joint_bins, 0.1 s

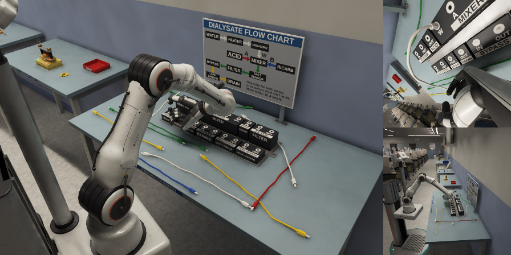R joints -15 31 100 35 93 12, 489 402 146, -50 86 14, 5 19 -98, 9, tips 24 45 154, 25 88 156, 9 62 105, -14 57 94, -30 55 84. Torso joints 455. Base. Camera -53 -631 836, 44 69 -57, 82 -57 -5

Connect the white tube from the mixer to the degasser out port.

125 126 128 125 123 111 16 128 128 128 128 128 128 128 128 128 128 128 128 128 128 128 128 128 128 128
